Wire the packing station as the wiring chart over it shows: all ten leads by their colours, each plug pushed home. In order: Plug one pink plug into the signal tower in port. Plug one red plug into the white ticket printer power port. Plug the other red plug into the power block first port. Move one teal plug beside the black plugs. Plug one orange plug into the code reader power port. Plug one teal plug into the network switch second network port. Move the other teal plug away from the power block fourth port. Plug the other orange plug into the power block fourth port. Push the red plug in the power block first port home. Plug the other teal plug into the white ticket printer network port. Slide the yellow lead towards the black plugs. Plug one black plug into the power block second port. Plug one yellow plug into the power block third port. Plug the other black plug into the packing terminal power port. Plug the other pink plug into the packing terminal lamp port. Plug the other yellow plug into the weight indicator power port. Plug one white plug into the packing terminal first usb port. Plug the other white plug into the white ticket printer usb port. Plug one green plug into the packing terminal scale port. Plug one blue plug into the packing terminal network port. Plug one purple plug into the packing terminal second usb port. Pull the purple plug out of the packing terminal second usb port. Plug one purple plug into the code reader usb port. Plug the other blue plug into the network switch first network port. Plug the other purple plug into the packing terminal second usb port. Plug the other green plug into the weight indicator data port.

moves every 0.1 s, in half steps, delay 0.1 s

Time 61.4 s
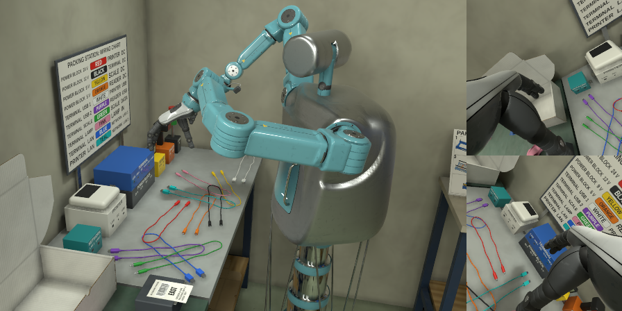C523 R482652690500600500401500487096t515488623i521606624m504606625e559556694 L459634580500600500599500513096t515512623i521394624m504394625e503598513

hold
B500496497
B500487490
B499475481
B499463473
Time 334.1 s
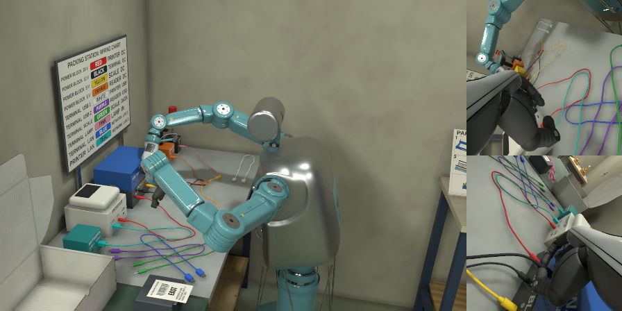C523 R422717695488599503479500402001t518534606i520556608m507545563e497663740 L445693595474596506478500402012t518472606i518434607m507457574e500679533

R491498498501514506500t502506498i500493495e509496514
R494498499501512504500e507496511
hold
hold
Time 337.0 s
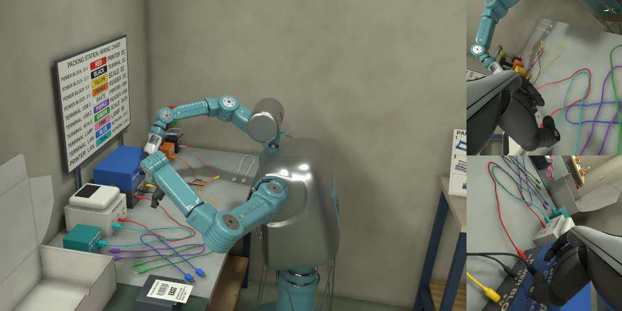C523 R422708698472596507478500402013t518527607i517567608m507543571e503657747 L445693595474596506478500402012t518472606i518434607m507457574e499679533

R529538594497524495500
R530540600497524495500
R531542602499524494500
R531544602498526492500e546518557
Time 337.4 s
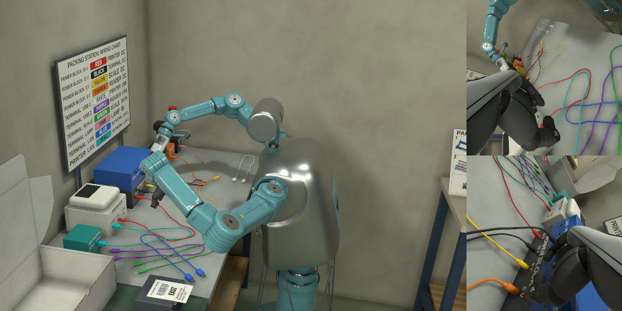C523 R428716717477597509463500407013t518527607i518567608m506543574e511658760 L445693595474596506478500402012t518472606i518434607m507457574e499679533

R530544600496526493500e546532559
R530544598497524495500e548538557
R527552586499522494500e537540547
R522556571499520494500e530540534
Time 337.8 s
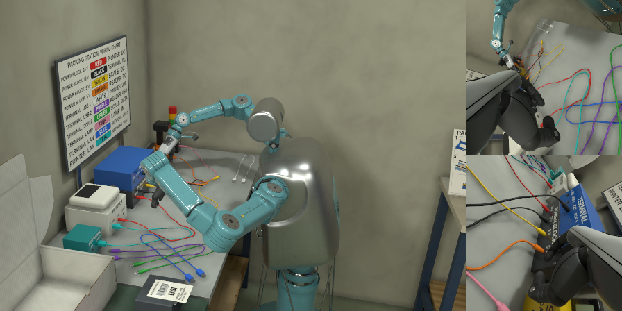C523 R435725739483598510446500416013t518527607i518567608m506543574e521664773 L445693596474596506478500402012t518472606i518434607m507457574e499679533

R514550546499514496500e517534523
R508536525500508498500e508518510
R502522510500504500500
hold
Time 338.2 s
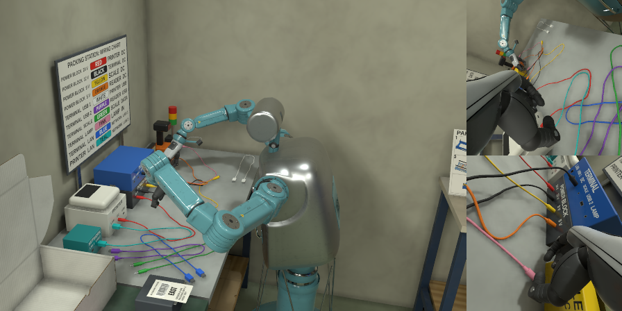C523 R438736750487599511437501422013t518527607i518567608m506543574e525671778 L445693595474596506478500402012t518472606i518434607m507457574e499679533

hold
hold
R498518500
R498532500
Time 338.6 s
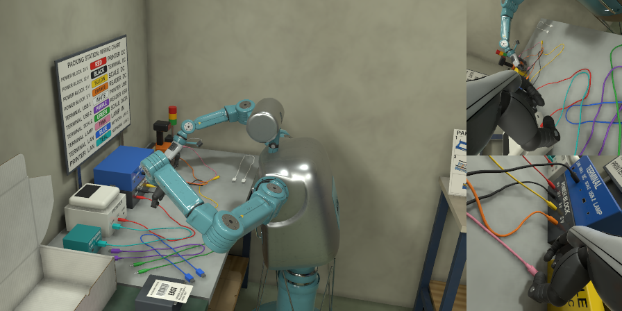C523 R438736750487598511437500422013t518527607i518567608m506543574e525671778 L445693595474596506478500402012t518472606i518434607m507457574e499679533

R500534500
R500524500
R500516500
R500508500
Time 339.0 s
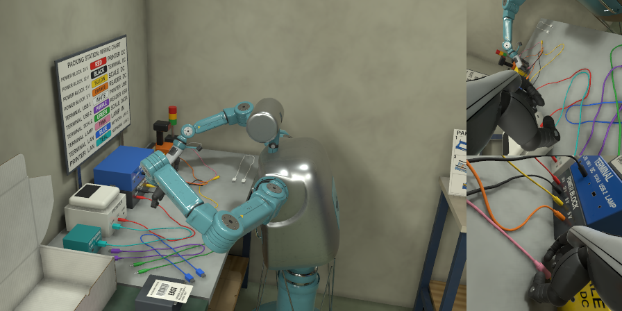C523 R438742750487599511437500422013t518527607i518567608m506543574e524673778 L445693595474596506478500402012t518472606i518434607m507457574e499679533

hold
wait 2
Rt500503500i500497500
Rt500505500i500495500
Ri500495500
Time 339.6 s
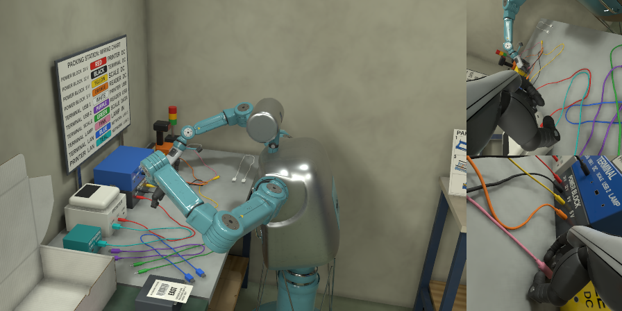C523 R438743750487598511437500422011t518529607i518565608m506543574e524674778 L445693595474596506478500402012t518472606i518434607m507457574e499679533

Ri501495500
Rt500502500i501495500
Ri501495500
Rt500502500i500495500
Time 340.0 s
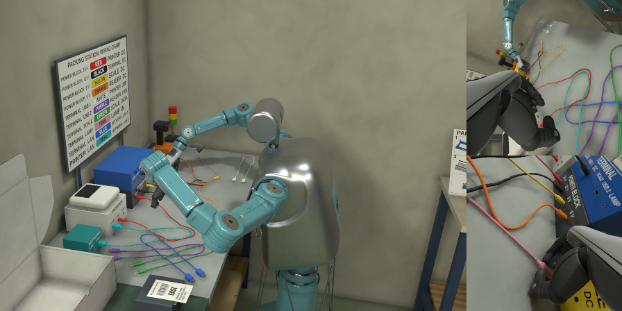C523 R438743750487599511437500422004t518533607i518560608m506543574e524674778 L445693595474596506478500402012t518472606i518434607m507457574e499679533

Rt500503500i500495500
Rt500500499i500499499
Rt500503497i500497497m500501498
Rt500505496i501495496m500500497
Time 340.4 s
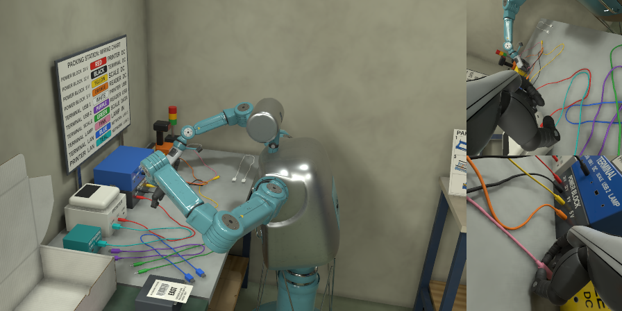C523 R438743750487598511437500422001t518533607i518557608m506543574e524674778 L445693595474596506478500402012t518472606i518434607m507457574e499679533

Rt501506497i501494497m500500497
R500498500t501506497i501493497m500500497
R500492500t501506498m500500497
R500484500m500500497
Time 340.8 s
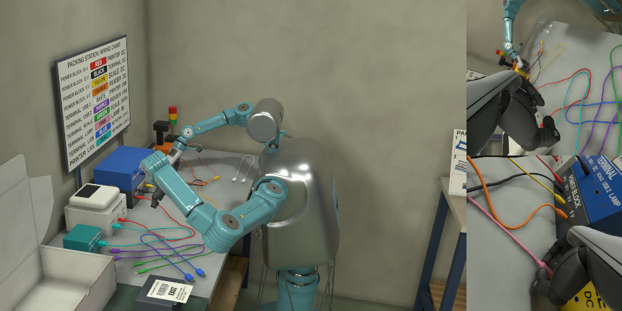C523 R438743750487599511437500422000t518535605i519556607m506544570e524674778 L445693595474596506478500402012t518472606i518434607m507457574e499679533

R500470500m500500497
R500462500
R500472500m500500497
R500488500
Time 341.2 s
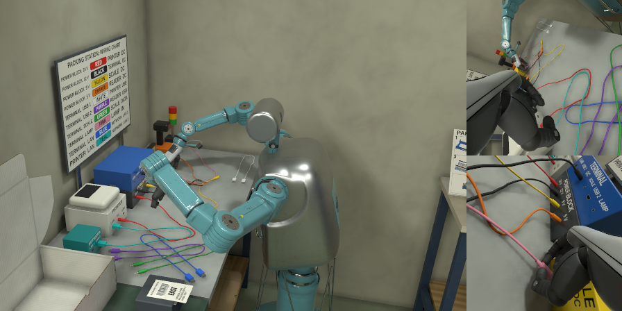C523 R438738750487598511437500422000t518535606i519556608m506544567e525672778 L445693595474596506478500402012t518472606i518434607m507457574e499679533

Rm500500497
hold
R500498500500498500500
R499486494500494500500m500502499
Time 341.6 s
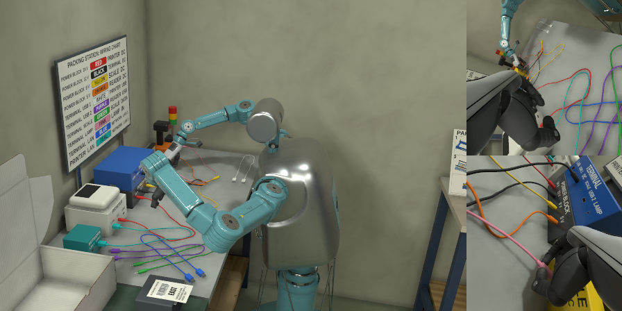C523 R438736750487598511437500422000t518535606i519556608m506544563e525671778 L445693595474596506478500402012t518472606i518434607m507457574e499679533

R497468488500490500500
R497440478500482498500
R497420468498476498500
R496408462498472498500
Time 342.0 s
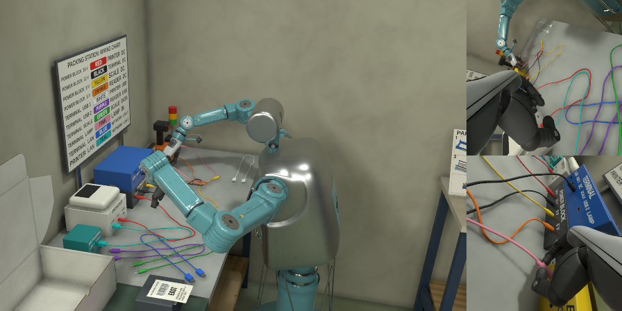C523 R438729747486599510443500418001t518535606i519556608m506545562e524669777 L445693596474596506478500402012t518472606i518434607m507457574e499679533

R494410456500468498500
R493430442500468498500
R490458428499468496500
R486494429499472496500
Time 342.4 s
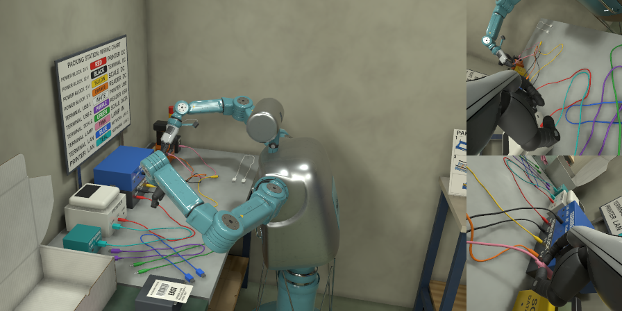C523 R437711737485599506463500407001t518535606i519556608m506545562e519664772 L445693595474596506478500402012t518472606i518434607m507457574e499679533

R482522436500478498500
R483534459498486498500
R487530480498492500500
R493518495
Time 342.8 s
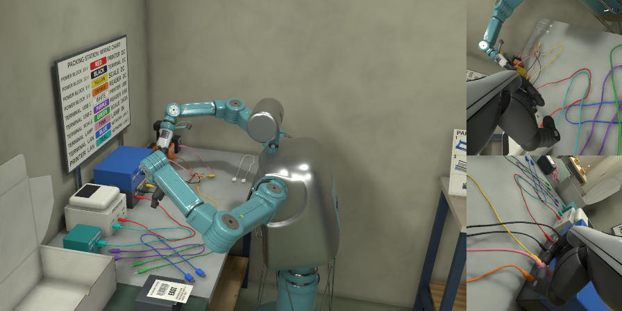C523 R433714725487599503479500402001t518535606i519556608m506545562e510666764 L445693595474596506478500402012t518472606i518434607m507457574e499679533

hold
R500500500500500500500
hold
hold
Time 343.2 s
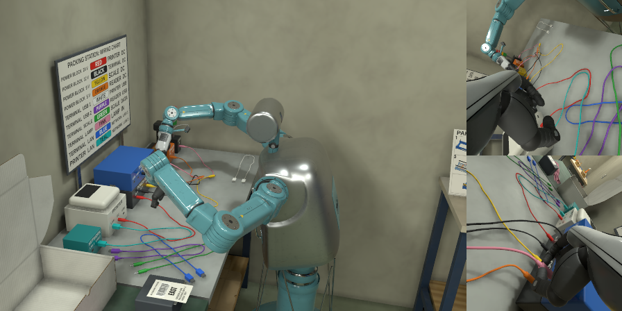C523 R433716724486599502480500402001t518535606i519556608m506545562e509668764 L445693595474596506478500402012t518472606i518434607m507457574e499679533

hold
R492504502
R486508503
R488506503
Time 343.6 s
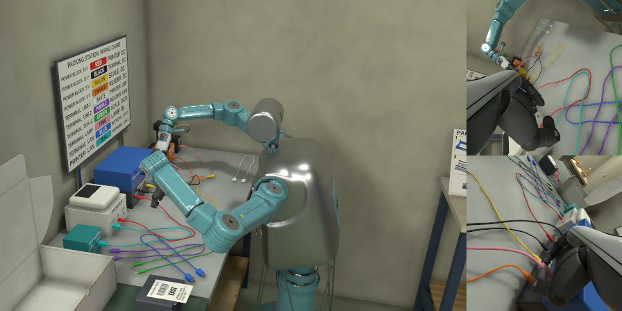C523 R432716724486599502480500402001t518535606i519556608m506545562e508668762 L445693595474596506478500402012t518472606i518434607m507457574e499679533

R494502501
R496500501
R494500501
R492500502
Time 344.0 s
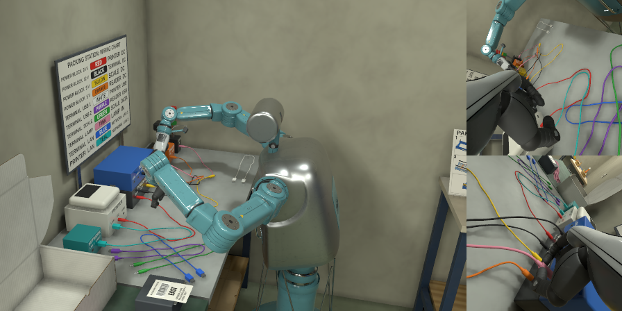C523 R430717725486599502480500402001t518535606i519556608m506545562e507669761 L445693595474596506478500402012t518472606i518434607m507457574e499679533

R492498500502502502500
hold
hold
hold
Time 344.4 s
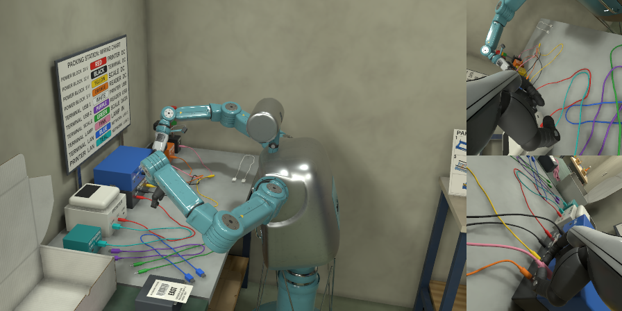C523 R429717724486599503480500402001t518535606i519556608m506545562e507669761 L445693595474596506478500402012t518472606i518434607m507457574e499679533

R498500502t500508497i502491495m500499501
R495500503501498504500t500515492i503485490m500499502
R491500504502496510500t502520488i505480485m500500501
R489500507501496512500t502520488
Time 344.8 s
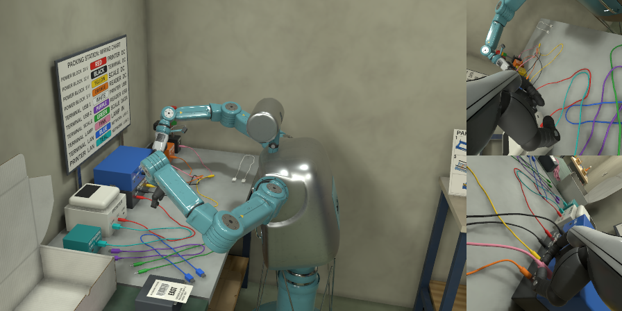C523 R429717725485599504480501402000t518535606i519556608m506545563e507669761 L445693595474596506478500402012t518472606i518434607m507457574e499679533

R489498507501496512500t502521488i504480485m500500499
R487498507503496512500
R485496507503496512500i505479484
R483496506501496512500
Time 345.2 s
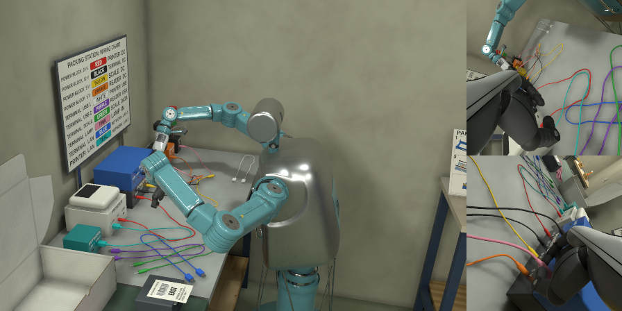C523 R427717725477597504484500401000t519536606i519556608m506545563e508669762 L445693595474596506478500402012t518472606i518434607m507457574e499679533

R481496508500496510500
R481496508
R481496508500498502500t501521487i505479485
hold
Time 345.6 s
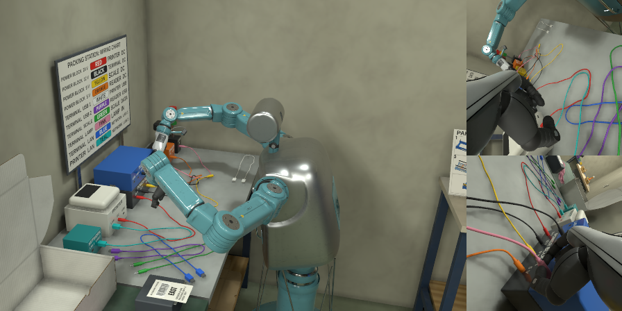C523 R426717725472596504488500401000t521536606i519556608m506545563e507670762 L446693595474596506478500402012t518472606i518434607m507457574e499679533

hold
hold
R489498505t499511494i502488493
R492500502t499500500i500499500
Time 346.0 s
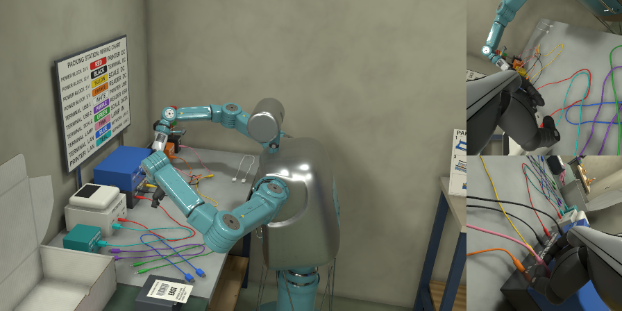C523 R425717726472596504489501401000t522536606i519556608m506545563e507670762 L446693595474596506478500402012t518472606i518434607m507457574e499679533

R498500500t499499500i498501500
R504500499t499499500i497501500e507490503
R506490499t499498501i499502500
R508476498t500497500i500502500
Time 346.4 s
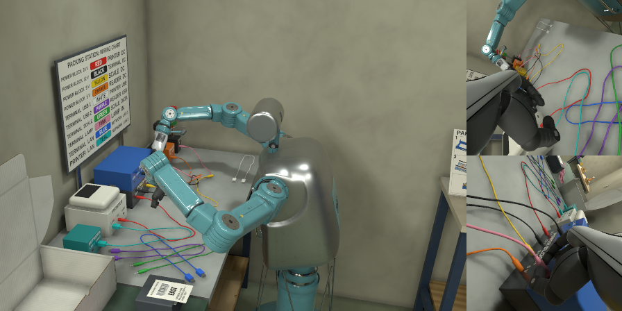C523 R425716725471596504488500401002t522534606i519558609m506545563e508669762 L445693596474596506478500402012t518472606i518434607m507457574e499679533

R512458497t498492500i499509499m500499504
R516444497t497494500m500498507
R521454495t497497500i499506499m500498507
R529474493t497500500m500500506
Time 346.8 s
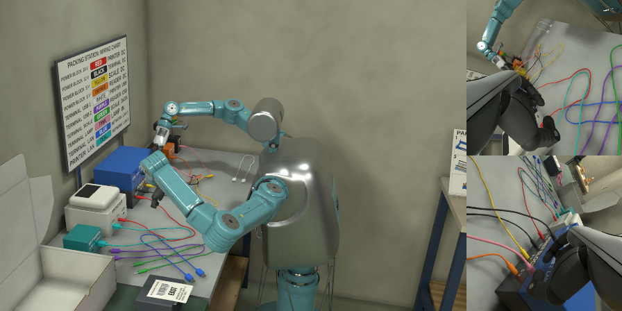C523 R427708725471596504488500401011t520528606i518565608m506543567e510665763 L445693596474596506478500402012t518472606i518434607m507457574e499679533

R549480489t498500500m500501505
R567470487
R582464484
R588464480
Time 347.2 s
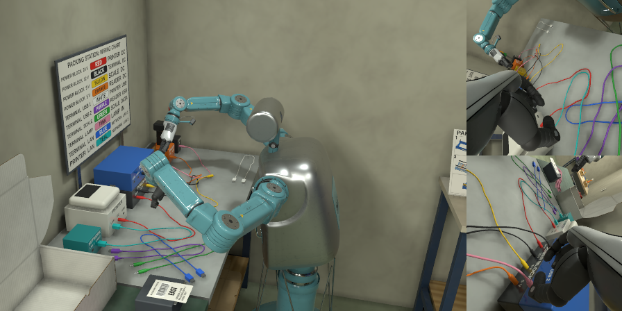C523 R437702723471596504487501401013t517528606i518567608m506543574e517660768 L445693596474596506478500402012t518472606i518434607m507457574e499679533

R584466481
R576468483
R559474487
R539484491e528488508
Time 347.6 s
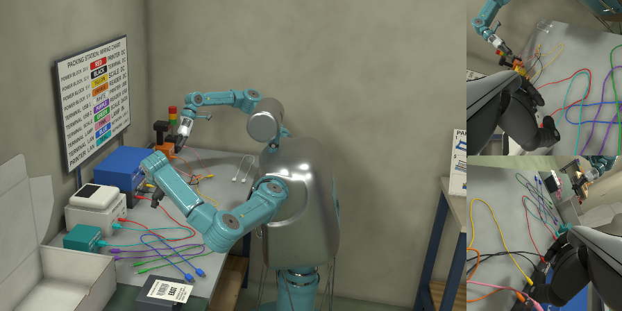C523 R455695719471596504487501401013t517527606i518567608m506544574e530656775 L445693595474596506478500402012t518472606i518434607m507457574e499679533

R518492496
hold
hold
R500500500
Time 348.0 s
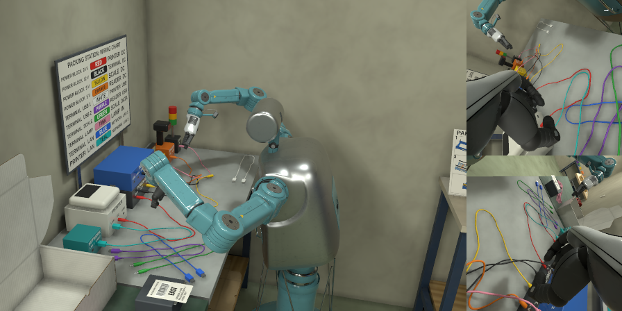C523 R460693718471596504488500401013t517527606i518567608m506544574e534655776 L445693595474596506478500402012t518472606i518434607m507457574e499679533

hold
R499498496498498500500
R498496490495498503500
R497490478489498507500
R496482466484498510500e502500502
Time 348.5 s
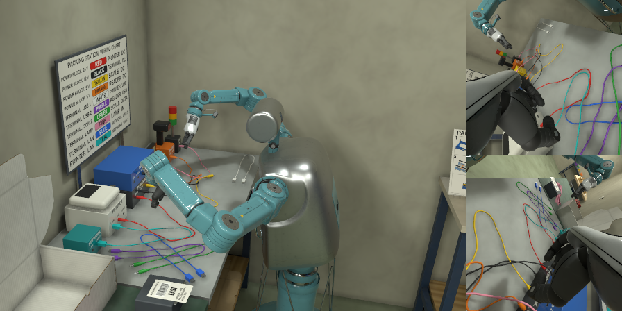C523 R460692717470596502488499401013t517527606i518567608m506544574e534655776 L445693595474596506478500402012t518472606i518434607m507457574e499679533

R494474456478496511500e502496500
R493466448472498514500e502494498
R489460443467500516500e502498500
R488452439461500517500e503504503
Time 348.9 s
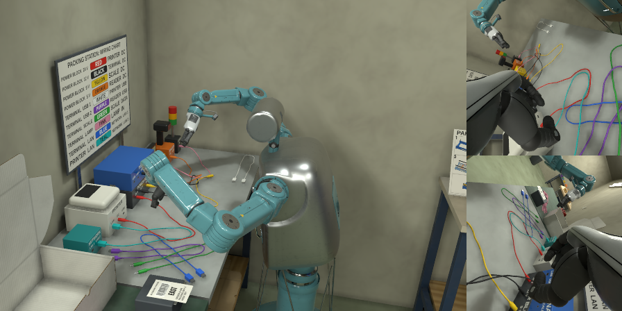C523 R458687707463592487491483402013t517527606i518567608m506544574e534654776 L445693595474596506478500402012t518472606i518434607m507457574e499679533

R488442439457504520500e503504503
R485434444455510520500e502500502
R481428453455514518500e502500502
R478428464454520516500e502500502
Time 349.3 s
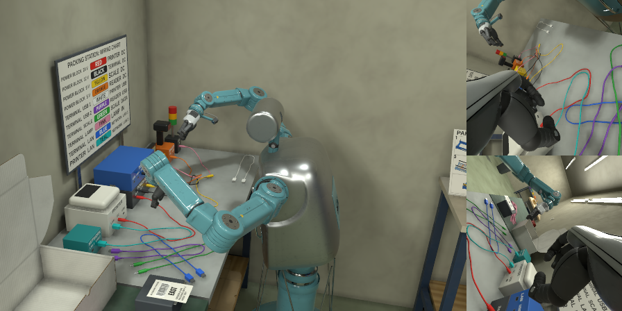C523 R454672692449576461491450414013t517527606i518567608m506544574e535654776 L445693596474596506478500402012t518472606i518434607m507457574e499679533

R474432477454528512500e502502502
R470438492455536510500e503504503
R465450510458542505500e503504503
R463462529463548498500e503504503
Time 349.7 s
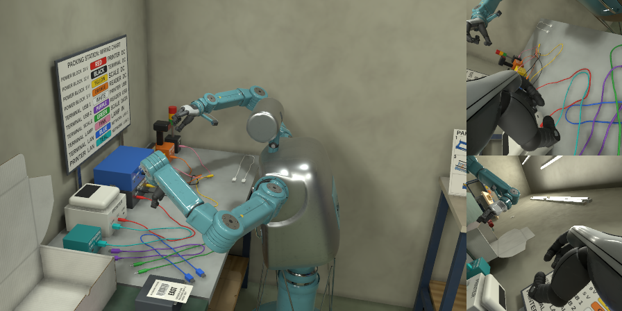C523 R449659688435559452482427434013t517527606i518567608m506544574e535654776 L445693595474596506478500402012t518472606i518434607m507457574e499679533

R463480547467554491500
R467498565472558484500e507502505
R474512577475560479500e510502506
R487528589479562472500e512502506
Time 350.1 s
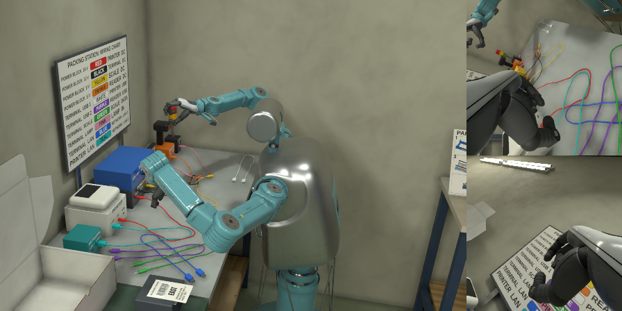C523 R441654698422553466458416465013t517527606i518567608m506544574e536654777 L445693595474596506478500402012t518472606i518434607m507457574e499679533

R501542594482562465500e514502507
R517554597485560460500e513502505
R533562593486558456500e516500507
R548566588488556454500e513500505
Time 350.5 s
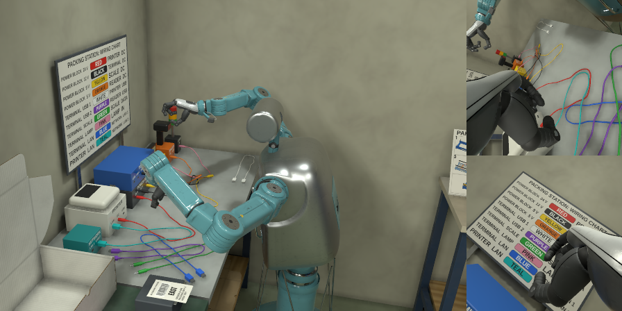C523 R441663718428569492431427501013t517527606i518567608m506544574e539655779 L445693595474596506478500402012t518472606i518434607m507457574e499679533

R561568579489552451500e511500502
R571568568489550449500e511500504
R576564557491546451500e507500503
R580554546492540455500e507500503
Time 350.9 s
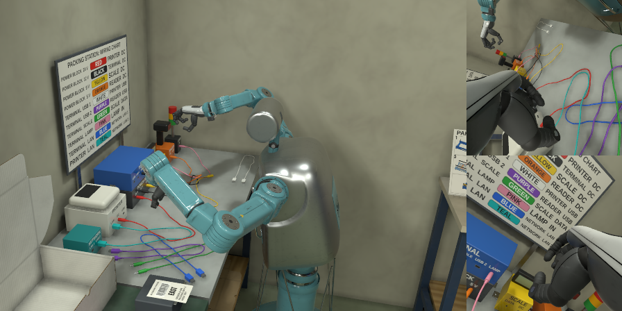C523 R457680737460591508417460540013t517527606i518567608m506544574e543656781 L445693595474596506478500402012t518472606i518434607m507457574e499679533

R580546537494536456500e504500501
R574538530495532460500e502500500
R567528524496528466500
R558518520500524471500
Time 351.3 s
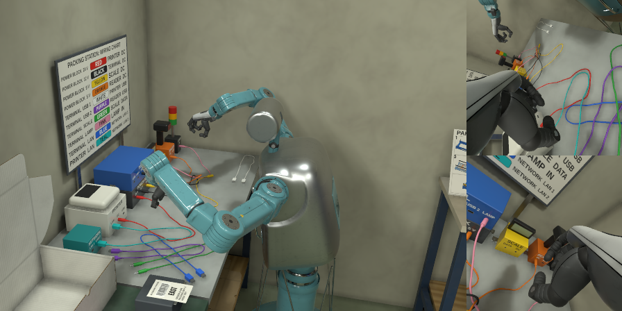C523 R472689744488599510421484559013t517527606i518567608m506544574e544656781 L445693595474596506478500402012t518472606i518434607m507457574e499679533

R548512514501518475500
R535510509500514482500
R522506505499508488500
R511502502501504494500
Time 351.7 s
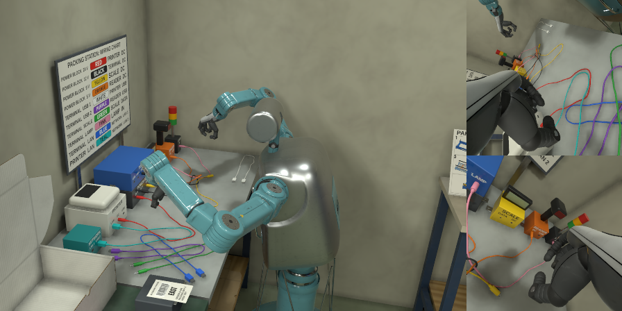C523 R484693747507599510428498569013t517527606i518567608m506544574e545656781 L445693595474596506478500402012t518472606i518434607m507457574e499679533

hold
hold
R498500500
hold
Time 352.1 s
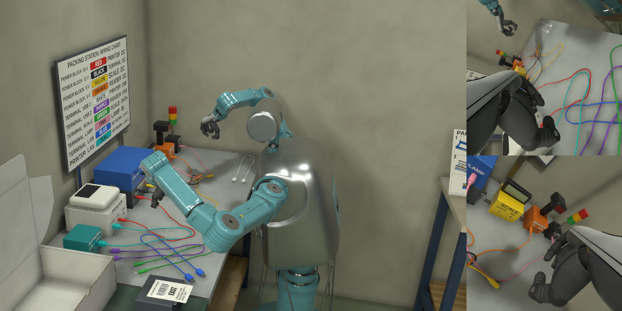C523 R485693748510599510429500571013t517527606i518567608m506544574e545656781 L445693595474596506478500402012t518472606i518434607m507457574e499679533

R500510500
R500526500
R500552502
R498578502
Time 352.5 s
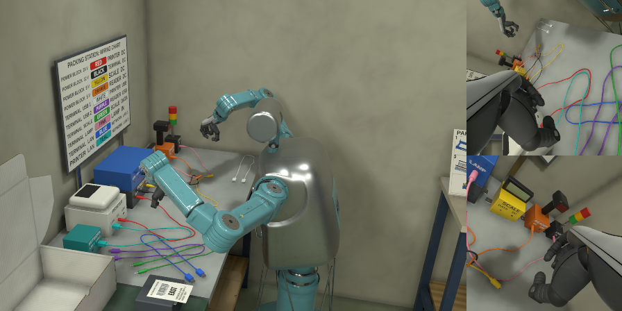C523 R485697748510599510429500570013t517527606i518567608m506544574e544657781 L445693595474596506478500402012t518472606i518434607m507457574e499679533

R500600500502500498500
R500610500
R500610498502500498500
R500606500e478536503
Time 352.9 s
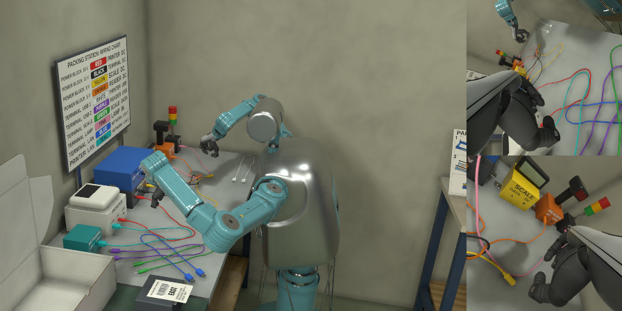C523 R485721748512599511429500571013t517527606i518567608m506544574e540667784 L445693595474596506478500402012t518472606i518434607m507457574e499679533

R500590500e482526500
R500564500e484520500
R500538498e492514500
R502516500500500500500e498508502
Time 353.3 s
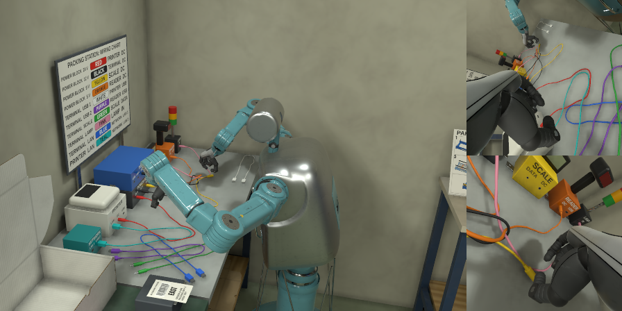C523 R485735748512599512429500571013t517527606i518567608m506544574e537671784 L445693595474596506478500402012t518472606i518434607m507457574e499679533

hold
hold
hold
R500516500502502500500
R500530500
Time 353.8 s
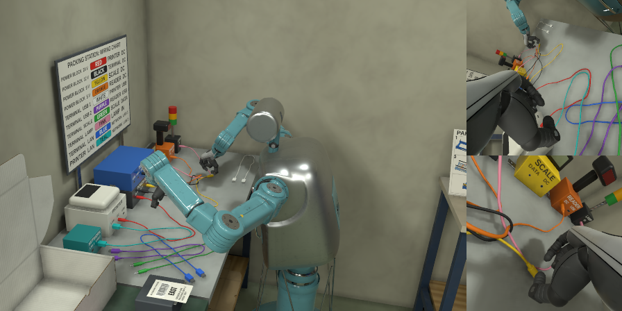C523 R485736748512599512429500571013t517527606i518567608m506544574e537672784 L445693596474596506478500402012t518472606i518434607m507457574e499679533

R500532500
R500524500
R500516500
R500508500
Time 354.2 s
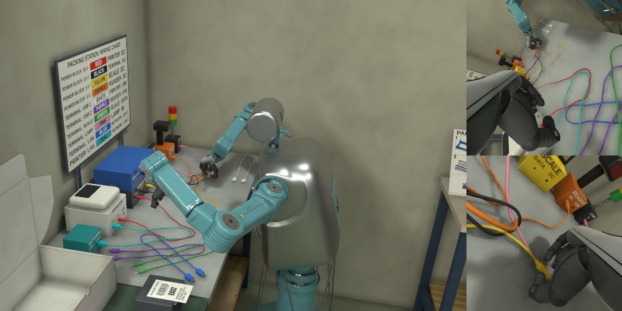C523 R486742748512598512430500571013t517527606i518567608m506544574e535674784 L445693595474596506478500402012t518472606i518434607m507457574e499679533

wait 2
R500500500
hold
Rt500505500i500495500
hold
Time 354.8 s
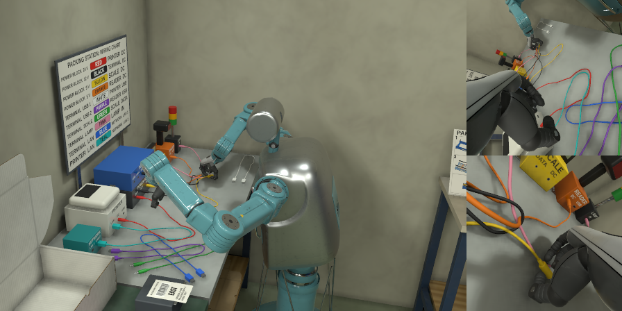C523 R485743748512598512430500571013t517528606i518567608m506544574e534675784 L445693595474596506478500402012t518472606i518434607m507457574e499679533

Ri500495500
Ri500495500
Rt500501500i500495500
Rt500501500i500495500
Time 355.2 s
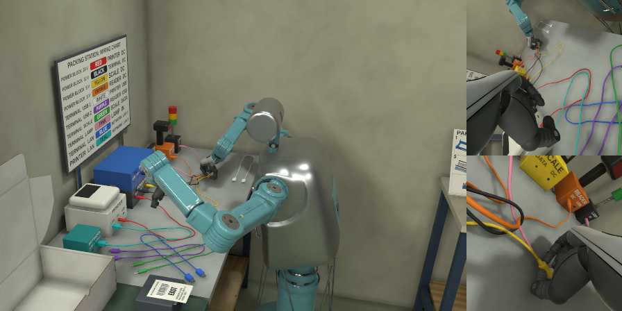C523 R485743748512598512430500571005t517532606i518561608m506544574e534675784 L445693595474596506478500402012t518472606i518434607m507457574e499679533

Rt501503500i501494500
Rt501498500i501494500
Rt500500499i500498498
Rt500505498i501495497m500500499
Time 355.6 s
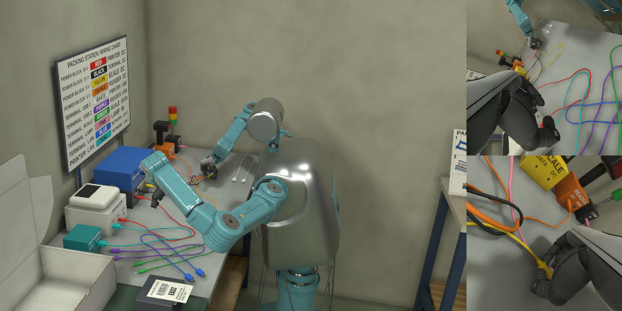C523 R485743748512598512430500571003t518532607i519556609m506544574e534675784 L445693595474596506478500402012t518472606i518434607m507457574e499679533

Rt500509497i501493496m500500497
Rt501509497i502492496
R500496500m500500497
R500490500m500500497
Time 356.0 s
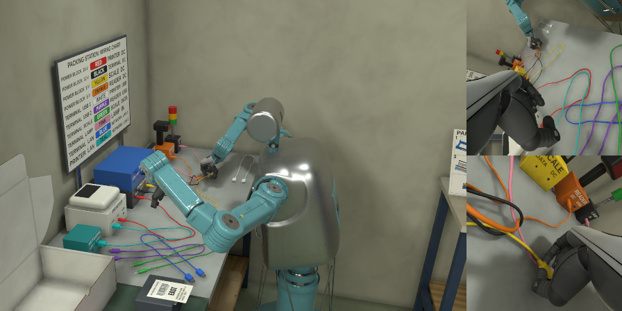C523 R485743748512598512430500571001t517534606i519556609m506544571e534675784 L445693595474596506478500402012t518472606i518434607m507457574e499679533

R500478500i501492495m500500497
R500464498m500500497
R500464498
R500480500m500500497
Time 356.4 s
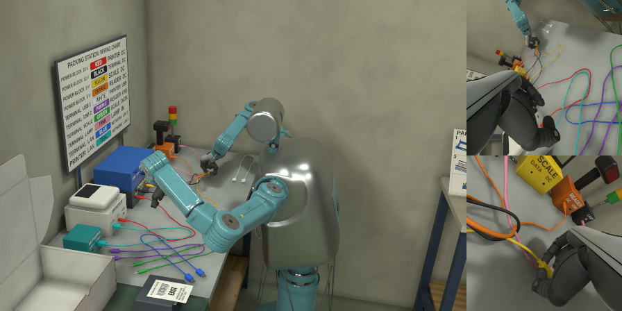C523 R485736747512598512430500571000t518534606i519556609m506544567e536673784 L445693595474596506478500402012t518472606i518434607m507457574e499679533

hold
Rm500500497
hold
R498498500500498500500
R494492501502494500500m500501499
